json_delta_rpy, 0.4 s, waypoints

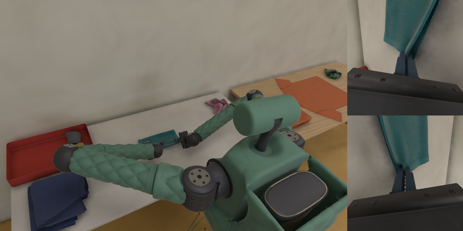R 656 -55 825, 71 0 -71, 71 1 71, 4. L 667 198 826, 71 0 -70, -70 -1 -71, 3. Base. Camera -257 600 1990, 64 -41 -65, -48 -88 9

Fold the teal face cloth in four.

{"right": {"position": {"x": 3.4, "y": -0.4, "z": 0.6}, "rotation": {"roll": -0.1, "pitch": 0.2, "yaw": 0.0}, "grip": 0.17}, "left": {"position": {"x": 3.5, "y": 0.0, "z": -0.2}, "rotation": {"roll": 0.0, "pitch": 0.3, "yaw": 0.0}, "grip": 0.12}, "base": {"forward": 0.1, "left": 0.0, "turn_left": 0.0}}
